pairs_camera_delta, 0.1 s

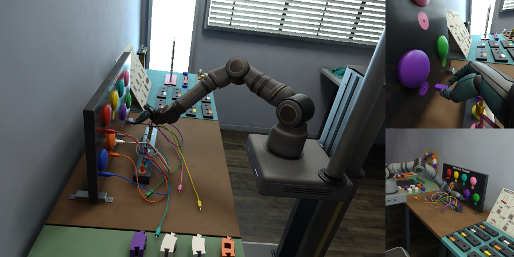R -252 -28 1332, -84 48 26, 0 -48 88, 1, tips 14 30 104, 13 50 105, 6 38 53. Base. Camera 734, 12 -87 -48

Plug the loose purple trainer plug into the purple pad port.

position x=-15 y=+9 z=+3 rotation rx=-0.1 ry=+1.2 rz=+0.9 grip=-1 thumb thumb_x=+1 thumb_y=+11 thumb_z=-4 index index_x=+2 index_y=-11 index_z=-4 middle middle_x=+0 middle_y=+0 middle_z=+0 | base forward=+0 left=+0 turn_left=+0.0
